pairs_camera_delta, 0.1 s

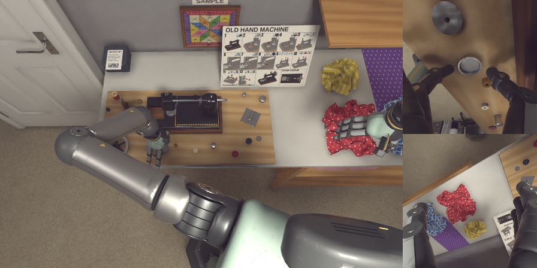R 488 17 811, 1 34 94, -91 -38 15, 126, tips 0 -75 145, 23 74 147, 0 74 147, -23 74 147. L -168 60 1215, 14 39 91, 42 -86 30, 48, tips 0 34 145, 23 -101 130, 0 -32 147, -23 -101 131. Base. Camera 1199, -1 -34 -94

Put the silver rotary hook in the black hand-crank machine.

R: position x=+0 y=+0 z=+0 rotation rx=+0.1 ry=+0.0 rz=+0.0 | L: position x=+0 y=+1 z=+4 grip=+1 index index_x=+0 index_y=-2 index_z=-2 middle middle_x=+0 middle_y=+0 middle_z=+0 ring ring_x=+0 ring_y=-2 ring_z=-2 | base forward=+0 left=+0 turn_left=+0.0
